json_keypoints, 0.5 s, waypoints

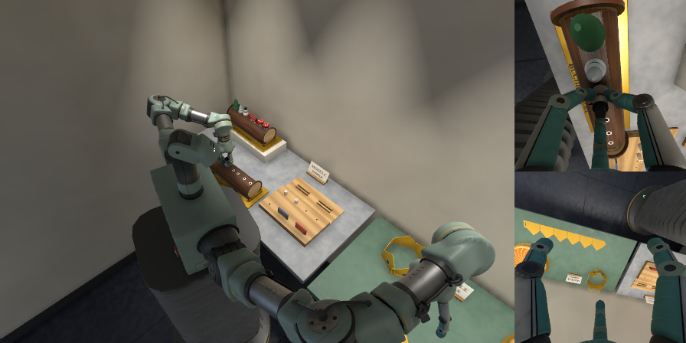R 387 -505 468, 0 0 -100, 0 100 0, 142, tips 0 -82 147, 71 41 147, -71 41 147. L 290 449 121, 0 0 -100, 79 62 0, 14, tips 0 15 146, 13 -7 146, -13 -7 146. Base. Camera -54 -579 1193, 30 61 -73, 89 -45 -1
{"right": {"points": [386.9, -505.0, 587.6, 386.7, -586.0, 467.5, 386.9, -423.9, 467.6], "thumb": [0.0, -81.8, 146.7], "index": [70.7, 40.8, 146.7], "middle": [-70.7, 40.8, 146.7]}, "left": {"points": [289.4, 449.2, 240.8, 303.2, 459.7, 120.9, 276.8, 438.9, 120.7], "thumb": [0.0, 14.7, 145.7], "index": [12.7, -7.1, 145.8], "middle": [-13.3, -7.5, 146.2]}, "base": [0.0, 0.0, 0.000]}

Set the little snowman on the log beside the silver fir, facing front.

{"right": {"points": [386.7, -504.9, 587.6, 386.5, -585.9, 467.6, 386.8, -423.8, 467.7]}, "left": {"points": [289.8, 449.2, 240.5, 305.3, 460.5, 120.6, 275.1, 438.0, 120.4], "thumb": [0.0, 17.2, 145.8], "index": [14.9, -8.3, 146.0], "middle": [-15.5, -8.8, 146.3]}, "base": [0.0, -0.6, 0.000]}
